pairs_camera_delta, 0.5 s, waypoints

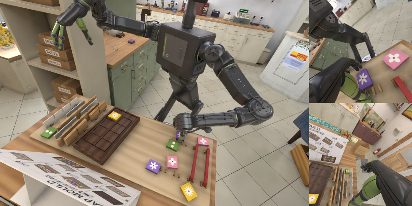R -308 -230 581, -10 76 64, -74 37 -56, 96, tips 15 -12 123, 21 106 124, 4 106 125, -13 107 122, -28 104 102. L 140 165 789, -10 76 64, -25 60 -76, 70, tips 15 -4 125, 24 -89 125, 6 -89 126, -10 -40 66, -21 -39 59. Base. Camera 647, 10 -76 -64

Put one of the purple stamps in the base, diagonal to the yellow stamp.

R: position x=+0 y=+0 z=+0 | L: position x=+0 y=+5 z=+5 rotation rx=-0.1 ry=+0.0 rz=+0.1 grip=-17 thumb thumb_x=+0 thumb_y=-8 thumb_z=+0 index index_x=+0 index_y=+10 index_z=+0 middle middle_x=+0 middle_y=+10 middle_z=+0 ring ring_x=+0 ring_y=+0 ring_z=+0 little little_x=+0 little_y=+0 little_z=+0 | base forward=+0 left=+0 turn_left=+0.0
